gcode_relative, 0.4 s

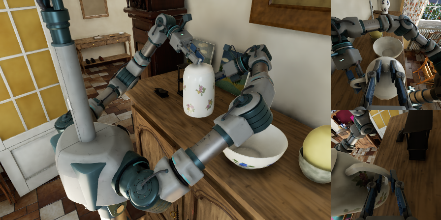R 526 -77 1513, -28 78 -56, 92 5 -38, 19. L 434 -80 1635, -13 -87 -47, -99 17 -3, 20. Base. Camera -233 -557 1899, 61 61 -51, 69 -73 -4

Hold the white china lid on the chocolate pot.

T1 G91 G1 X4.2 Y-22.1 Z27.2 A0.5 B-10.7 C1.8 S0.0
T2 G91 G1 X-14.2 Y-26.0 Z6.6 A0.5 B-10.7 C1.8 S0.0
